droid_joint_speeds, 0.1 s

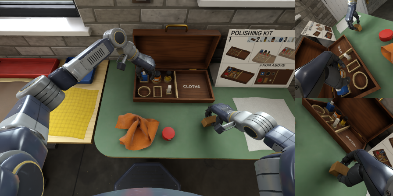R joints 101 70 -127 114 39 -33 23, 361 -301 50, 0 0 -100, 97 24 0, 27, tips 15 25 124, 24 67 126, 6 68 125, -10 40 62, -21 39 56. L joints 19 65 -71 62 89 -72 -57, 540 3 139, 0 0 -100, 1 100 0, 18, tips 15 -23 124, 15 -70 126, 7 -43 73, -10 -40 64, -21 -39 58. Torso joints 631. Base. Head 0 59. Camera 101 -1 677, 52 0 -86, 0 -100 0

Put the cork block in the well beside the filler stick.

[-0.69, 0.14, 0.32, -0.01, 0.38, -0.14, -0.09, 0.87, 0.000, 0.000, 0.000, 0.000, 0.000, 0.000, 0.000, 0.000, 0.000, 0.000, 0.000, 0.000, -0.002, -0.001, -0.011, 0.51, -0.06, 0.03, 0.10, 0.08, -0.27, -0.37, 0.81, 0.000, 0.000, 0.000, 0.000, 0.000, 0.000, 0.000, 0.000, 0.000, 0.000, 0.000, 0.000, 0.000, 0.000, 0.000, 0.006, 0.000, 0.000, 0.00, 0.00, 0.00]
